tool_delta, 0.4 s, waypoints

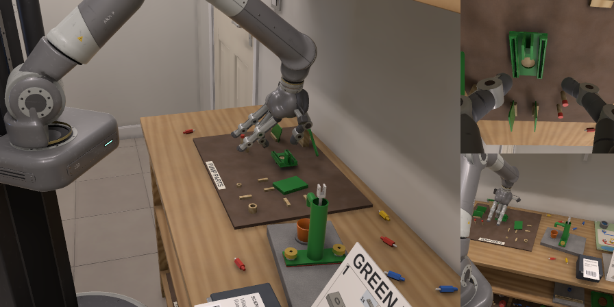R 139 587 1228, -9 97 24, -96 -2 -28, 63, tips 0 -44 176, 30 124 157, 0 42 178, -30 124 158. Camera 675, 0 46 89, 100 0 0

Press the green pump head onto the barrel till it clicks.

R509486508500500503501t500500500i500500500m500500500r500502499
